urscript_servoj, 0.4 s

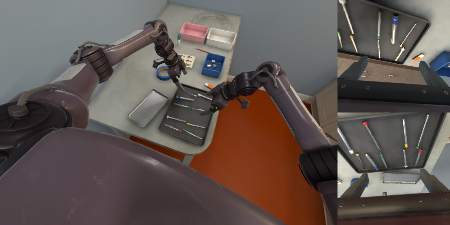R joints 59 7 -60 56 -75 -13 26, 541 81 993, -7 50 -86, -99 -13 0, 110. L joints 61 38 -60 54 -72 1 25, 621 240 986, 15 -45 -88, 95 32 -1, 110. Torso joints 880. Camera 116 36 1575, 44 25 -86, 50 -87 0
servoj([1.0341, 0.1191, -1.0385, 0.9701, -1.3160, -0.2283, 0.4501]) # right
rq_move(0) # right
servoj([1.0707, 0.6683, -1.0531, 0.9368, -1.2640, 0.0221, 0.4339]) # left
rq_move(0) # left
set_torso([0.880])

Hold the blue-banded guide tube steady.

servoj([1.0407, 0.1226, -1.0331, 0.9842, -1.3280, -0.2291, 0.4643]) # right
servoj([1.0816, 0.6737, -1.0562, 0.9475, -1.2728, 0.0248, 0.4457]) # left
set_torso([0.835])
